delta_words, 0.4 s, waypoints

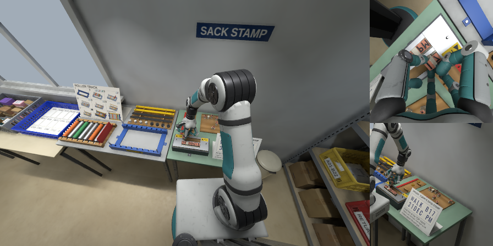R 14 737 482, -14 95 -26, 21 29 93, 15, tips 0 -25 144, 26 -9 109, 7 8 146, -7 8 147, -26 -8 108. Base. Camera 851, 0 78 62, 100 0 0

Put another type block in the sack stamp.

R left 1 down 14 away 1 tipaway 0 open 1t500507504i500500500m503508503r500502499l500500500 B500500500
